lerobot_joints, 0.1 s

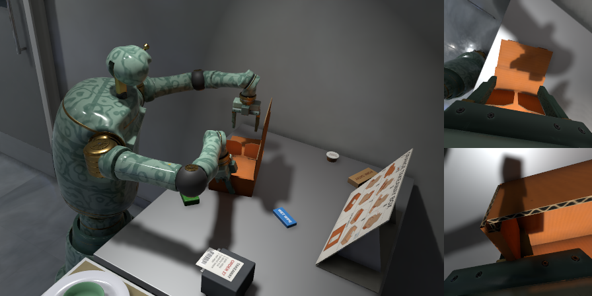R joints 109 29 -99 113 102 -103 130, 532 -102 21, 36 -8 -93, 22 98 0, 9. L joints 102 36 -71 84 138 -137 -4, 586 223 106, 1 0 -100, 98 -22 1, 86. Torso joints 211. Base. Camera 446 -1323 980, 3 84 -54, 100 1 6
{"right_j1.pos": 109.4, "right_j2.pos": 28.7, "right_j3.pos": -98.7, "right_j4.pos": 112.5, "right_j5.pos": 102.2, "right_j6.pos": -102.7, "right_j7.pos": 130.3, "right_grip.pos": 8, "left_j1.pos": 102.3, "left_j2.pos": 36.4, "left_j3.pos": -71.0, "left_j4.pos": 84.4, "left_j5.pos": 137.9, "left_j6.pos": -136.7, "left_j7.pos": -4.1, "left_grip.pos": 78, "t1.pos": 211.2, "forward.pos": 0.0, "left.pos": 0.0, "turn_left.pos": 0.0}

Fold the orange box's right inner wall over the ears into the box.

{"right_j1.pos": 109.1, "right_j2.pos": 35.4, "right_j3.pos": -99.1, "right_j4.pos": 116.8, "right_j5.pos": 100.1, "right_j6.pos": -102.1, "right_j7.pos": 127.7, "right_grip.pos": 0, "left_j1.pos": 102.1, "left_j2.pos": 36.3, "left_j3.pos": -71.0, "left_j4.pos": 84.3, "left_j5.pos": 137.7, "left_j6.pos": -136.7, "left_j7.pos": -4.2, "left_grip.pos": 78, "t1.pos": 211.3, "forward.pos": 0.0, "left.pos": 0.0, "turn_left.pos": 0.0}
